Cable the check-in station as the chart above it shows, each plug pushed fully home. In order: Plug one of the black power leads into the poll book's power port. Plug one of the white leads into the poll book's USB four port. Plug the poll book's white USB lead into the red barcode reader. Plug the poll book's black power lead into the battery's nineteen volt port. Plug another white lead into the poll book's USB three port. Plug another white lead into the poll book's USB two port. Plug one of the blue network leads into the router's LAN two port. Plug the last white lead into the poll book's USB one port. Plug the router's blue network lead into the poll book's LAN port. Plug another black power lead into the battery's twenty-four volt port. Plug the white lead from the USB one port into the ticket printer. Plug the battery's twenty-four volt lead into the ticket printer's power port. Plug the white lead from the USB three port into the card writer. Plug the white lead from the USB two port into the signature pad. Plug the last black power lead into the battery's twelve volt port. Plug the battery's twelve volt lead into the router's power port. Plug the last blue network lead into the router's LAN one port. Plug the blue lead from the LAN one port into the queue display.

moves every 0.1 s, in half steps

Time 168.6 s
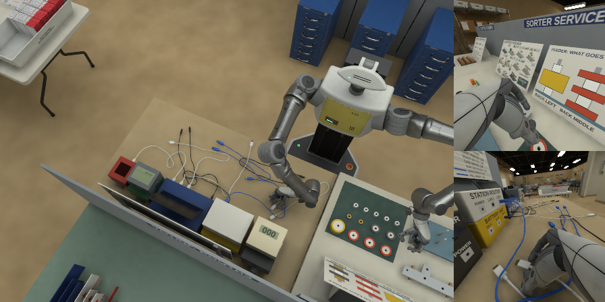C564 R542954387460577450422500563011t517532623i518570624m507549568r489546561e533856422 L675900324455585471446500584012t516469622i518429623m507453580r489457571e754826401

Rr500499506
Rt500498500m500500506r500499506
Rm500500506r500499506
Rm500499506
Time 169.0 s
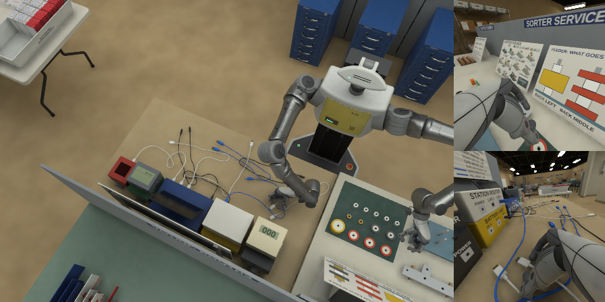C564 R542954387460577450422500563015t516529622i518573623m507548577r489544569e533856422 L675900324455585471446500584012t516469622i518429623m507453580r489457571e754826401

hold
Rr500500501
R499492503
R499482503m500500501
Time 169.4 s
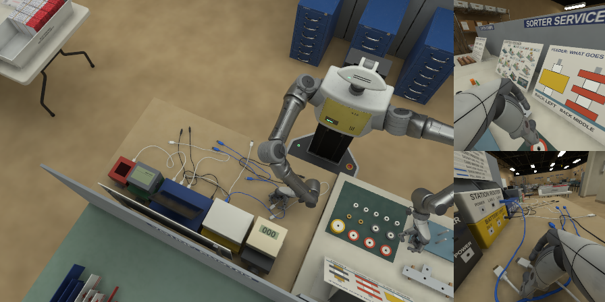C564 R542953387460577450422500563014t516529622i518573623m507547580r489544571e533856422 L675900324455585471446500584012t516469622i518429623m507453580r489457571e754826401

R503476505500506500500
R512474514500512500500
R518476518500518500500
R521478518500518500500
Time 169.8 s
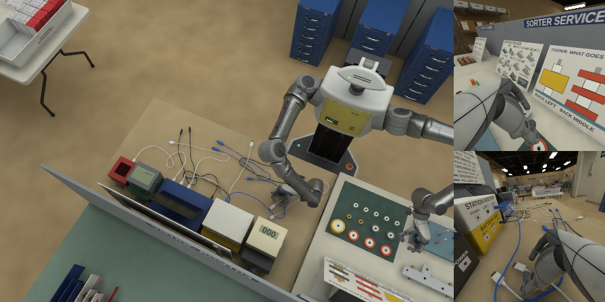C564 R544948389455577454429500570014t516529622i518573623m507547580r489544571e534854422 L675900324455585471446500584012t516469622i518429623m507453580r489457571e754826401

R515482515500514500500
R506490508
hold
hold
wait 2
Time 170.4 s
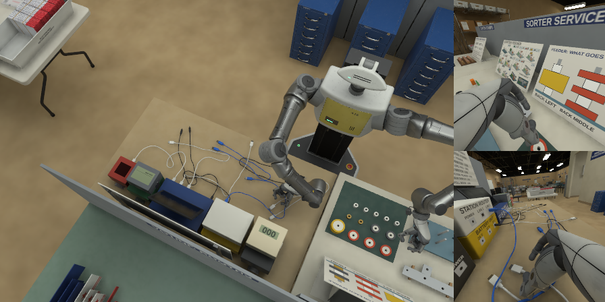C564 R546946390453577456432500573014t516529622i518573623m507547580r489544571e534853421 L675900324455585471446500584012t516469622i518429623m507453580r489457571e754826401

R501500502
hold
hold
hold
R476518488500512500500
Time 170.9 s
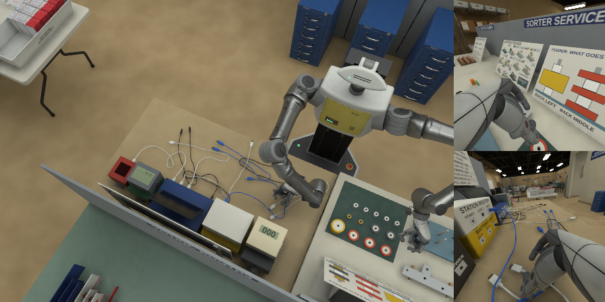C564 R546947390453577456432500573014t516529622i518573623m507547580r489544571e535854421 L675900324455585471446500584012t516469622i518429623m507453580r489457571e754826401

R455536474500522500500
R462540479500516500500
R482530491
R496514500497500499500
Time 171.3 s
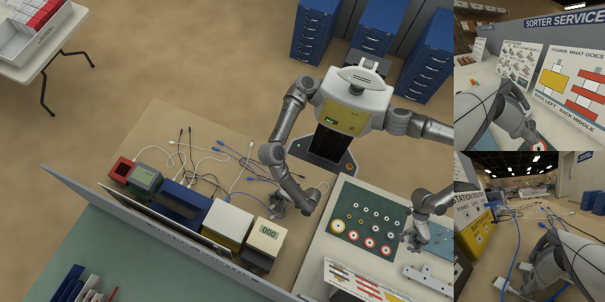C564 R539954386449577462440499580014t516529622i518573623m507547580r489544571e534861421 L675900323455585472446500584012t516469622i518429623m507453580r489457571e754826401

hold
hold
hold
Rt500501500i500499500
